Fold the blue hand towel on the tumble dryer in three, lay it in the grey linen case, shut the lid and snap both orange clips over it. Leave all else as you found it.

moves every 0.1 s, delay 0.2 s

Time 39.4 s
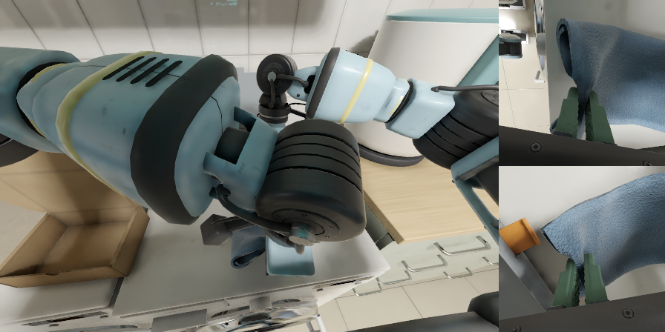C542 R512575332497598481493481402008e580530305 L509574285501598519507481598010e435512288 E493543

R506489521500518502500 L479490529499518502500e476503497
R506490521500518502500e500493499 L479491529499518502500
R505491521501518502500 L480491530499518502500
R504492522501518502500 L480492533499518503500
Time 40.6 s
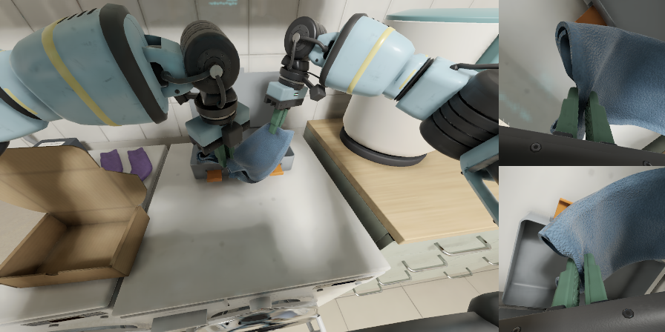C542 R517565357479598495429481432007e579525304 L485564326500599515572490569009e415518287 E493543

R501501522503518502500 L484501542502518505500
R500503521503518502500 L485503542502517505500
R499505520504518501500 L487504543503517506500
R498507519505517500500 L488507543503517506500
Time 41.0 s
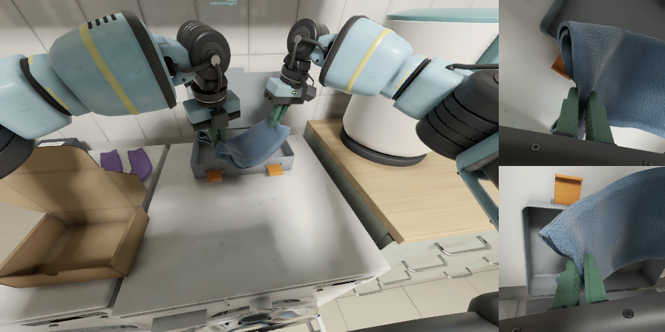C542 R517565368476597506413481455007e578525304 L477564347496598517588495547009e419521289 E493543

R498508518506517500500 L490508542504517506500
R498509517505516499500 L491509540504516505500
R498507513504513499500 L494507532504513504500
R499505509503509500500 L496505522503509503500
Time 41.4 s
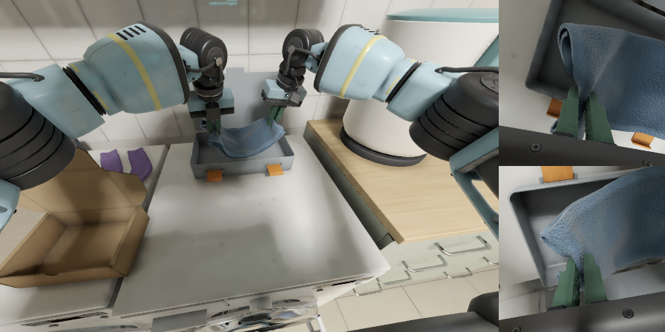C542 R517568376479596519404483476007e576525304 L472567364492597522597502525009e429524291 E493543

R499502505502505500500 L499502512502505502500
hold
hold
L499500500500501500500
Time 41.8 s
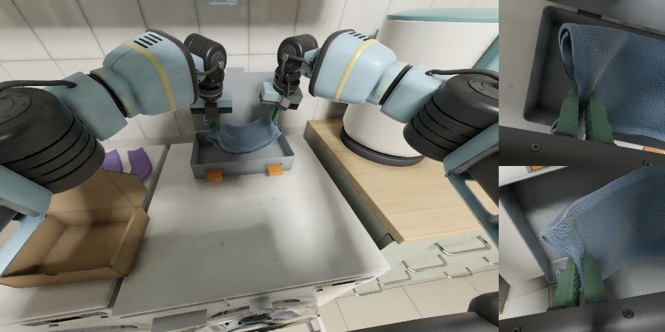C542 R516570379482595525402485486007e574526305 L470569372491596526599505515009e437526292 E493543

L500500500
L500500499500501500500
hold
hold
